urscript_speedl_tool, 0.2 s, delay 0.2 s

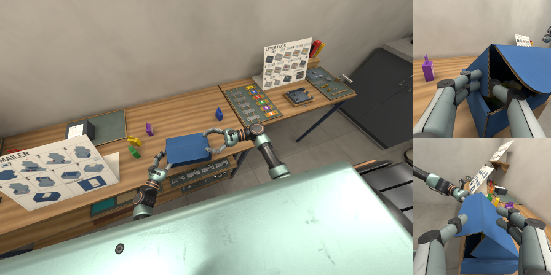R 1 580 323, -98 19 -11, -16 -26 95, 51, tips 0 -35 146, 12 33 146, -12 33 146. L -206 666 297, 26 7 96, 96 -5 -26, 0, tips 0 7 145, 12 -9 146, -12 -10 146. Base. Camera 770, 0 86 51, 100 0 0

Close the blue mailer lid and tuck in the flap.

speedl(in_tool([-0.041, 0.018, 0.056, 0.06, -0.03, 0.00]), a=5) # right
rq_move(150) # right
set_thumb([0.000, 0.000, 0.000]) # right
set_index([0.000, 0.000, 0.000]) # right
set_middle([0.000, 0.000, 0.000]) # right
speedl(in_tool([0.000, 0.000, 0.000, 0.00, 0.00, 0.00]), a=5) # left
rq_move(255) # left
set_thumb([0.000, 0.000, 0.000]) # left
set_index([0.000, 0.000, 0.000]) # left
set_middle([0.000, 0.000, 0.000]) # left
set_base([0.000, 0.000, 0.00])
